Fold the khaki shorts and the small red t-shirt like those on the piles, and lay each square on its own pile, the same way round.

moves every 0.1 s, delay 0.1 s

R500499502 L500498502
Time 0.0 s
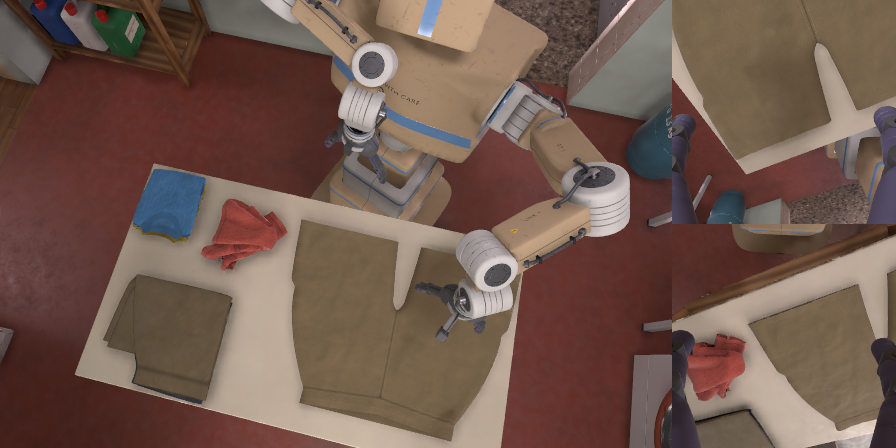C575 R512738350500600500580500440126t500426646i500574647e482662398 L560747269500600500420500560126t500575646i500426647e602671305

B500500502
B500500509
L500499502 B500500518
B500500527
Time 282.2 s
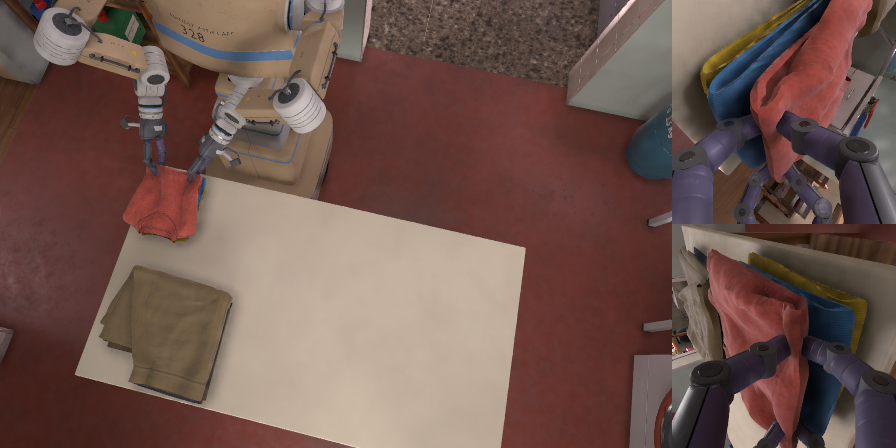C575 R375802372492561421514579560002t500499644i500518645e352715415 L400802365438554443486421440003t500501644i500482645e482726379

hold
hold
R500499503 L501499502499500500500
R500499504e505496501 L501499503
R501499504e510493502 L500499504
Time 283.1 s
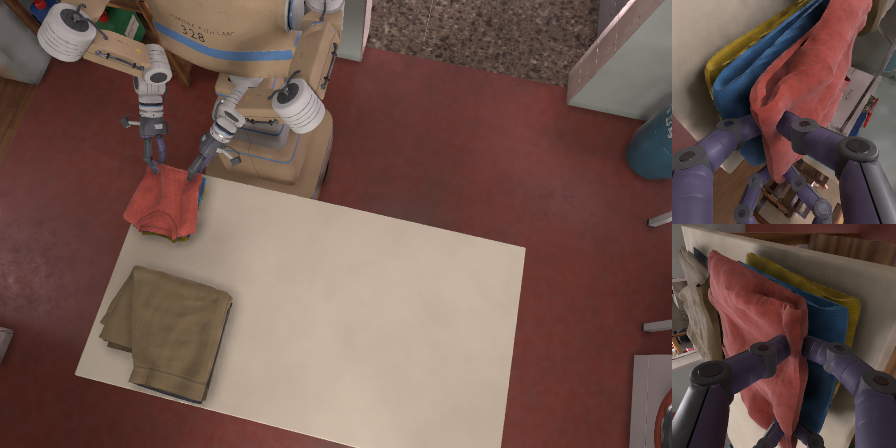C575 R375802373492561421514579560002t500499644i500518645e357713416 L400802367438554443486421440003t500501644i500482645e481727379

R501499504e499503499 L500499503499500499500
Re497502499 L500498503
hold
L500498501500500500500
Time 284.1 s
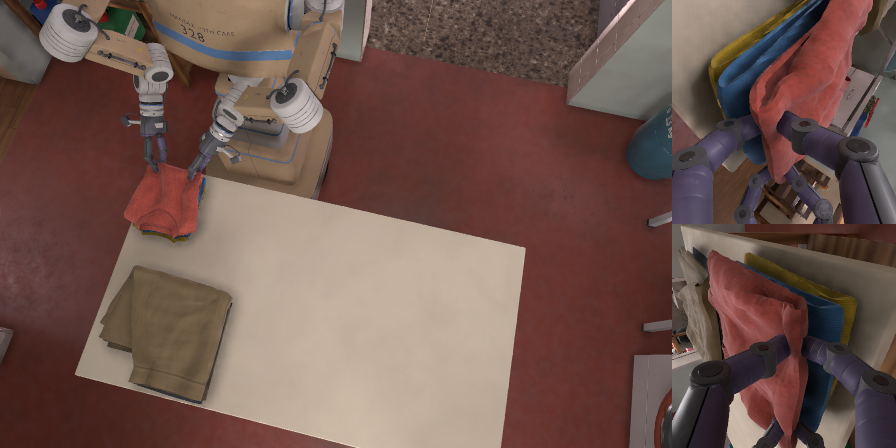C575 R375802374492561421514579560002t500498645i500517645e357713416 L400802367438554443486421441003t500501644i500482645e480727379

Rt500470502i500518503 Lt500531502i500483502
Rt500478501i500518503 Lt500523501i500482502
Rt500492500i500508501 Lt500507500i500491501
Rt500499500i500506501 Li500492501
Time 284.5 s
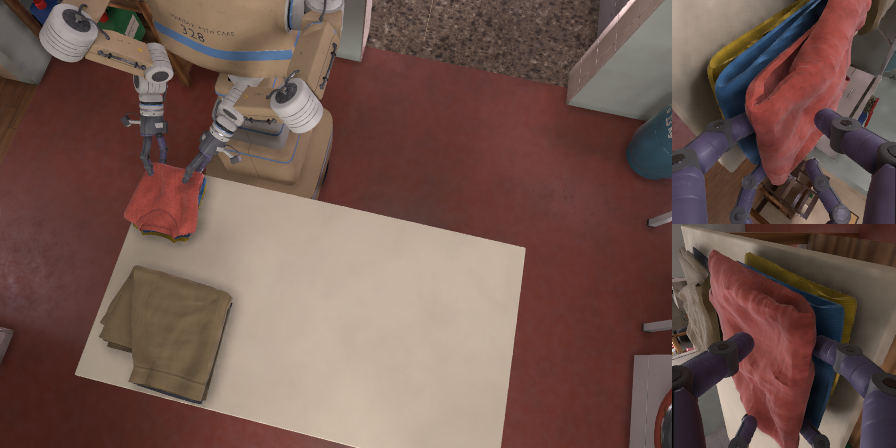C575 R375802374492561421514579560044t500467646i500528646e357713416 L400802367438554443486421441043t500533646i500473646e480727379

Rt500502500i500506500 Li500492501
R500499501 Lt500499500i500492501
R500498501t500501500i500506500 Li500491501
R500498501 L500498501i500491502
R500498501i500504501
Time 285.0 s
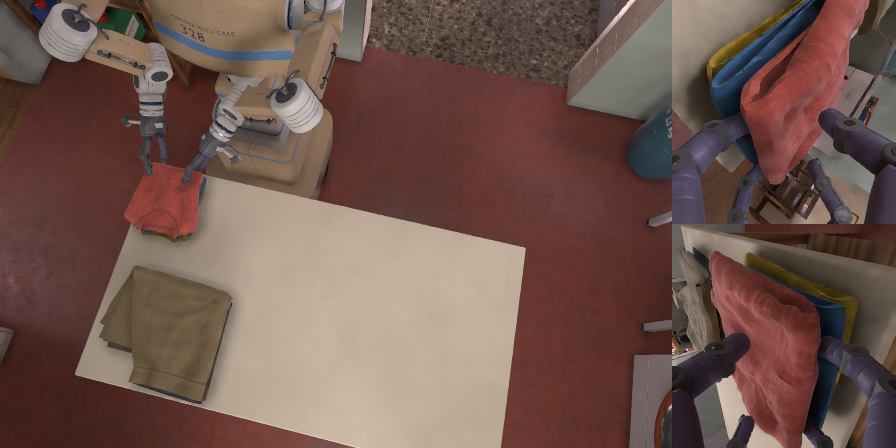C575 R375802374492561421514579560049t500467646i500533646e357713416 L400802367438554443486421441047t500533646i500470646e480726379

R500497500 L500498501i500492501
R500496500 L500498500i500493501
R499496500 L500497500
R499496500i500499500 L500496500
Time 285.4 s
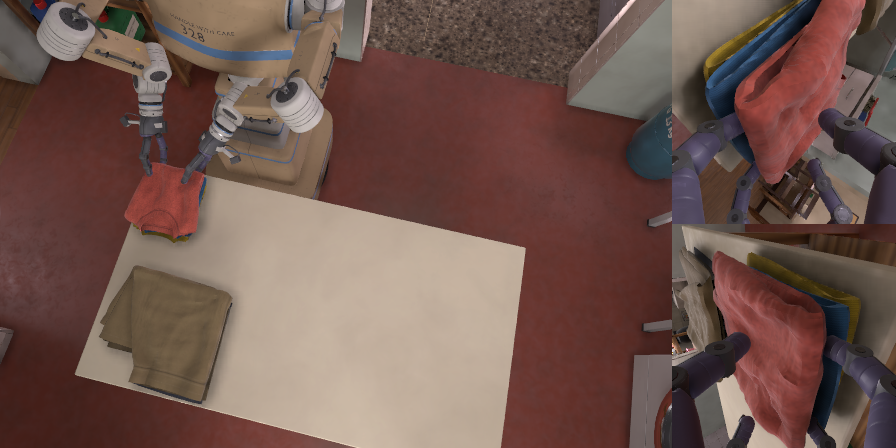C575 R375801373492561421514579560052t500467646i500536647e356712416 L400801367438554443486421441051t500533646i500466647e481726379

R500495500i500497500 L499496500i500496500
R500495500 L499496499i500498500
R500496500 L499496499
R500496499 L500495500i500502500
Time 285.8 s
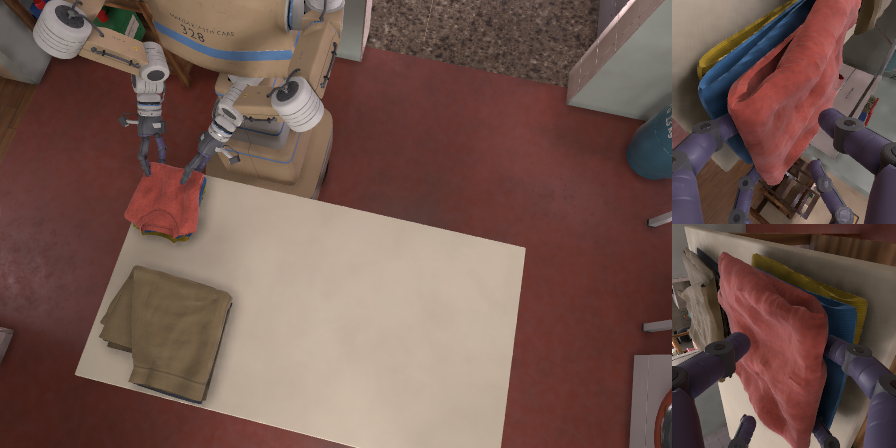C575 R374800372492561421514579560050t500467646i500534647e354711417 L400800366438554443485421441054t500533646i500463647e481725379

R500496500 L500496500i500504499
R500497501 L500497500i500505499
hold
Li500502500
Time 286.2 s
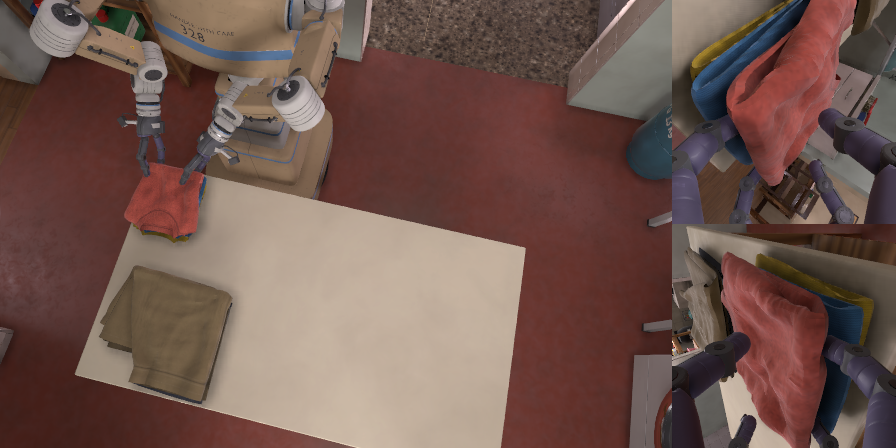C575 R374799372492561421514579560049t500467646i500533647e353710417 L400799365438554443485421441051t500533646i500466646e481725379

L500498502
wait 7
R501498504501500500500 L501499504501500500500
R502498507502500500500 L501499507503500500500
R503499511503500499500 L502498510504500500500
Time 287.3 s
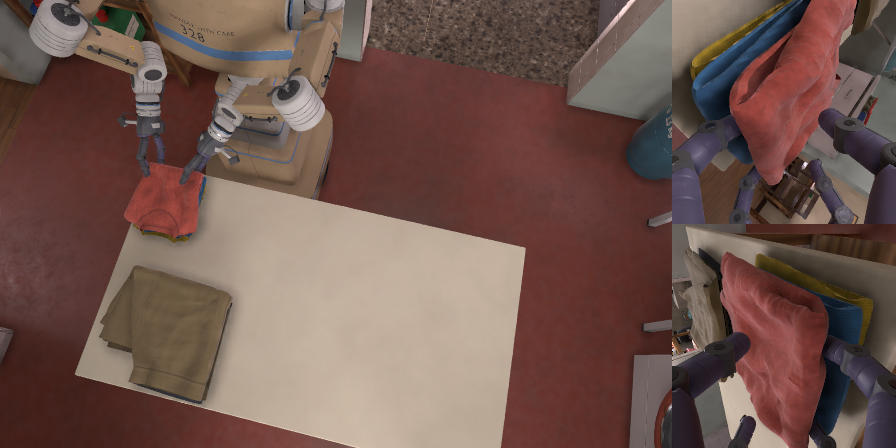C575 R374799373492562422514578561049t500467646i500533647e353710417 L400799366438555444485422440050t500533646i500467647e481724379

R503499513504500499500 L502498512505500499500
R503499514506500499500 L503499514506500498500
R504499513508500498500 L503499514507500498500
R503498511509500498500 L502498512508500498500
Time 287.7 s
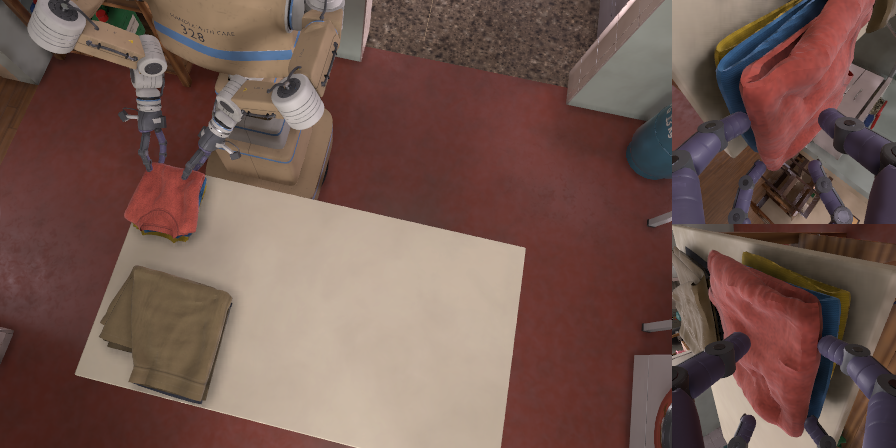C575 R376799378493568427516573566049t500467646i500533647e351707419 L401799371439560448484427434050t500533646i500467647e481722380

R502497509509500498500 L502496509509500498500
R501492506508500498500 L501492506509500498500
R501488504507500498500 L501488504508500498500
R501487503507500498500 L501486503506500498500
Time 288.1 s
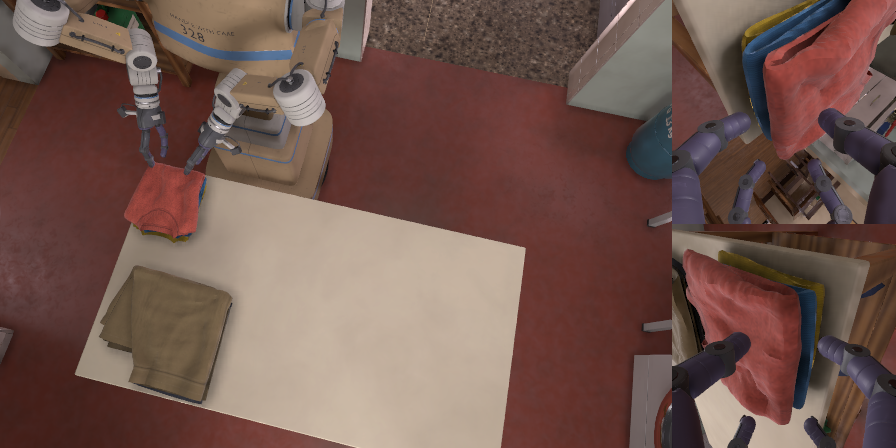C575 R376797381495577436518564575049t500467646i500533647e343703422 L402797374441568457482437425050t500533646i500467647e483718380

R501488502505500499500e488490509 L500488502505500499500
R501492502 L500493501
hold
hold
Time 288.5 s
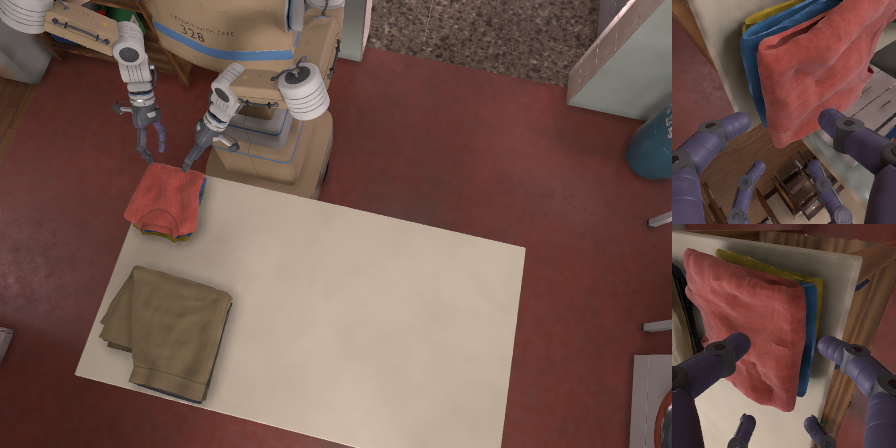C575 R377794381496580440519559578049t500467646i500533647e341700425 L402794375442571461481441421050t500533646i500467647e485716381

L500498501
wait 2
R494495502502499498500t500505500i500494500 L506495499502500499500t500495500i500505500
R487491502504498496500 L512491497504500499500
R480488501506498494500t500505500i500494500 L516488494507501498500t500495500i500505500
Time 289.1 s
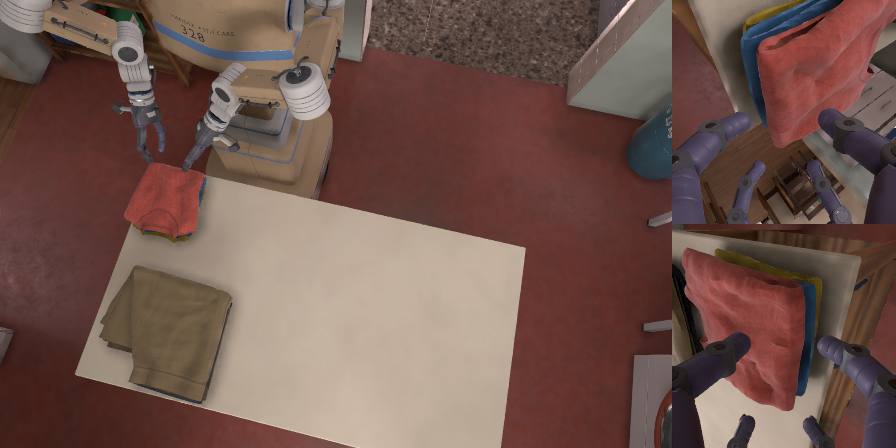C575 R375793381499581442519557580044t500470646i500531647e334700427 L404793374443573462481443420045t500531646i500470647e489714381

R477488500508497492500t500504499i500494498 L518488490509501498500t500499500i500501500
R478490498508497491500t500512497i500483495 L517489488509500498500t500492498i500512497
R479494495508497491500t500504499i500493498 L516493487509501498500t500498500i500503500e521497503
R480497490508497492500t500498501i500503501 L515497483509501498500t500492498i500512497e518500502
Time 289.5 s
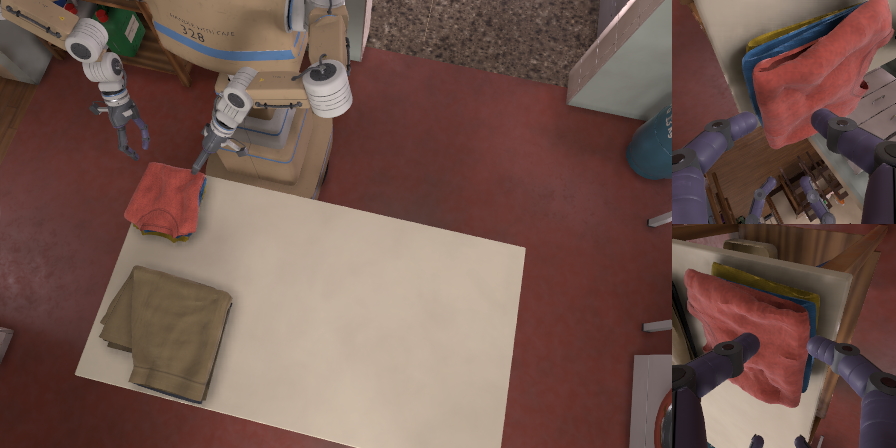C575 R367789381509586450522547586029t500476645i500522645e317703436 L410789370444578471479453414036t500527646i500474646e499713381

R480500486508498492500 L513499478509500498500t500502501i500497501e514507499
R480503481508498492500i500506502 L512502473509500498500t500502501i500496501e506509498
R479504476507498492500 L510504469509500498500
R481505474507498493500 L508505467509500498500
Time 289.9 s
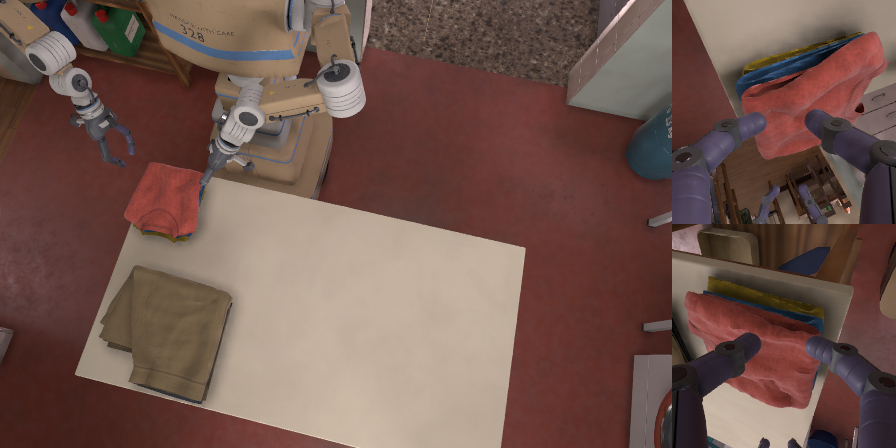C575 R357790374524590463524531592033t500475646i500524646e307711441 L416790359447583484477467408032t500525646i500477646e505715381

R483506473508498493500 L505506467509500498500
R486507473507499493500 L502507470509500497500
R488508473507499493500 L500509471509499497500
R490510475507499493500 L498512474508499498500
